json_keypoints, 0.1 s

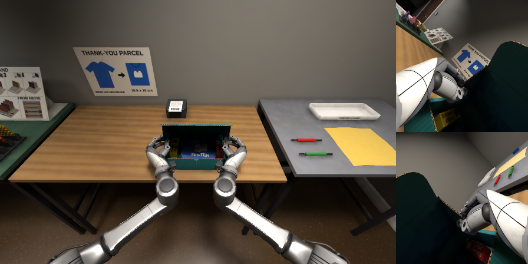R 654 -129 937, 95 29 -5, 30 -94 15, 0, tips 18 44 132, 21 60 134, 6 59 134, -11 55 129. L 654 141 937, 95 -30 -5, -30 -94 -14, 0, tips 18 -44 133, 24 -60 134, 6 -58 134, -11 -52 129. Base. Head 0 42. Camera 137 0 1445, 74 0 -67, 0 -100 0
{"right": {"points": [539.2, -164.3, 943.5, 650.7, -119.7, 935.6, 656.7, -138.6, 938.6], "thumb": [17.7, 44.4, 132.5], "index": [21.2, 59.8, 134.5], "middle": [6.0, 58.7, 133.9], "ring": [-11.2, 55.0, 129.2]}, "left": {"points": [540.0, 176.2, 942.7, 651.5, 131.1, 935.3, 657.5, 150.0, 938.2], "thumb": [17.6, -44.4, 132.8], "index": [23.8, -59.9, 134.4], "middle": [6.4, -58.4, 134.1], "ring": [-11.2, -52.1, 129.3]}, "base": [0.0, 0.0, 0.000], "head": [-0.002, 0.732]}

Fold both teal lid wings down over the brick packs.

{"right": {"points": [544.8, -165.5, 939.4, 655.4, -118.6, 930.4, 661.7, -137.3, 933.5], "thumb": [11.7, 70.6, 119.4], "index": [21.2, 38.1, 123.6], "middle": [5.8, 54.0, 131.8], "ring": [-11.2, 54.8, 129.1]}, "left": {"points": [545.6, 176.6, 938.3, 656.2, 129.8, 929.0, 662.5, 148.5, 932.2], "thumb": [10.8, -70.9, 119.9], "index": [21.5, -41.6, 126.5], "middle": [5.7, -50.8, 129.9], "ring": [-11.2, -52.5, 129.0]}, "base": [-0.2, 0.0, 0.000]}
